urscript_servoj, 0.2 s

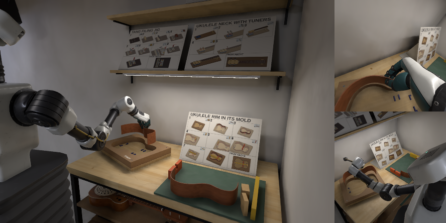R joints 47 -3 69 -31 -83 72, 668 -280 1036, 34 12 -93, 37 -93 2, 0, tips 16 39 125, 25 52 126, 6 53 125, -10 42 58, -21 41 52. Torso joints 394. Base. Camera -520 -697 1414, 95 21 -21, 21 -98 0
servoj([0.8257, -0.0581, 1.2123, -0.5451, -1.4549, 1.2520])
rq_move(255)
set_thumb([0.016, 0.039, 0.125])
set_index([0.025, 0.052, 0.126])
set_middle([0.006, 0.053, 0.125])
set_ring([-0.010, 0.042, 0.058])
set_little([-0.021, 0.041, 0.052])
set_torso([0.394])
set_base([0.000, 0.000, 0.0000])

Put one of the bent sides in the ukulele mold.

servoj([0.8263, -0.0611, 1.1385, -0.5707, -1.4284, 1.2730])
set_thumb([0.018, 0.049, 0.122])
set_index([0.023, 0.047, 0.124])
set_middle([0.006, 0.049, 0.123])
set_little([-0.021, 0.041, 0.053])
set_base([0.000, 0.000, 0.0002])
